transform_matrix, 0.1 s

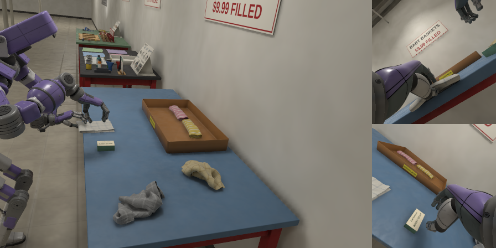R 494 -246 162, 17 1 -99, 98 7 17, 41, tips 15 19 124, 21 75 125, 4 75 125, -12 75 122. L 432 19 16, 82 1 -58, -58 0 -82, 17, tips 16 -44 123, 21 -74 125, 4 -77 125, -12 -73 121. Base. Camera 410 -1549 694, 35 86 -37, 94 -32 12
right matrix: -0.070 0.983 0.168 0.494 0.998 0.069 0.010 -0.246 -0.002 0.168 -0.986 0.162; gripper: 0.041; thumb: 0.015 0.019 0.124; index: 0.021 0.075 0.125; middle: 0.004 0.075 0.125; ring: -0.012 0.075 0.122
left matrix: 0.005 -0.577 0.816 0.432 -1.000 0.001 0.007 0.019 -0.005 -0.816 -0.577 0.016; gripper: 0.017; thumb: 0.016 -0.044 0.123; index: 0.021 -0.074 0.125; middle: 0.004 -0.077 0.125; ring: -0.012 -0.073 0.121
base: 0.000 0.000 0.000

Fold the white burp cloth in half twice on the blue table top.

right index: 0.021 0.076 0.125
left matrix: 0.006 -0.577 0.817 0.432 -1.000 0.001 0.008 0.019 -0.005 -0.817 -0.577 0.016; gripper: 0.012; thumb: 0.016 -0.048 0.122; index: 0.021 -0.073 0.125; middle: 0.004 -0.076 0.125
